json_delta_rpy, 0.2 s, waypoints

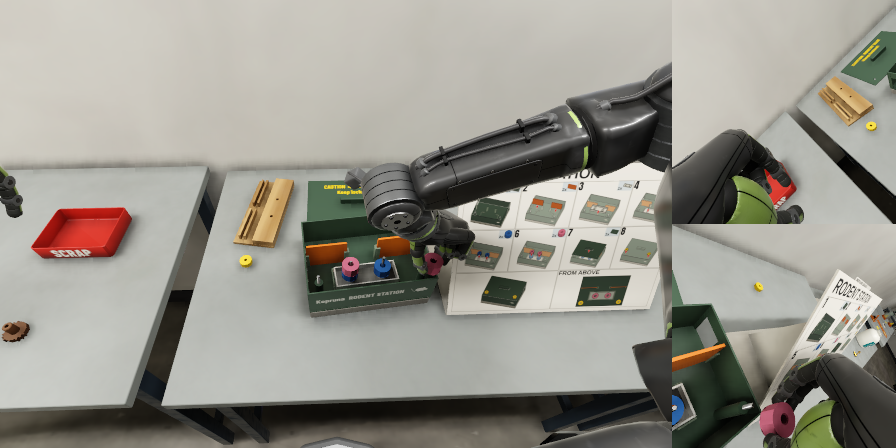R 379 -242 158, -19 -9 -98, 40 -92 1, 26, tips 15 25 124, 24 66 126, 7 66 125, -10 42 56, -22 42 51. L 434 331 333, 0 1 -100, -94 34 0, 11, tips 15 -29 124, 15 -65 126, 6 -44 74, -10 -40 66, -21 -39 59. Base. Camera 99 -14 626, 64 -13 -76, -20 -98 0

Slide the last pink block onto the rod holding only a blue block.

{"right": {"position": {"x": 37.8, "y": 37.6, "z": -9.2}, "rotation": {"roll": 0.1, "pitch": -0.3, "yaw": 2.2}, "grip": 0.11, "thumb": {"thumb_x": 1.9, "thumb_y": 15.3, "thumb_z": -4.2}, "index": {"index_x": -1.4, "index_y": -9.1, "index_z": -2.6}, "middle": {"middle_x": -0.2, "middle_y": -6.6, "middle_z": -2.1}, "ring": {"ring_x": -0.5, "ring_y": -0.5, "ring_z": 0.7}, "little": {"little_x": 0.4, "little_y": 0.0, "little_z": -0.1}}, "left": {"position": {"x": -0.2, "y": 0.7, "z": -0.1}, "thumb": {"thumb_x": 0.0, "thumb_y": 0.3, "thumb_z": 0.0}, "index": {"index_x": -0.2, "index_y": -0.1, "index_z": 0.0}, "middle": {"middle_x": -0.1, "middle_y": 0.2, "middle_z": -0.1}, "ring": {"ring_x": -0.1, "ring_y": 0.0, "ring_z": -0.2}, "little": {"little_x": 0.8, "little_y": -0.1, "little_z": -0.8}}, "base": {"forward": 0.1, "left": 0.0, "turn_left": 0.0}}
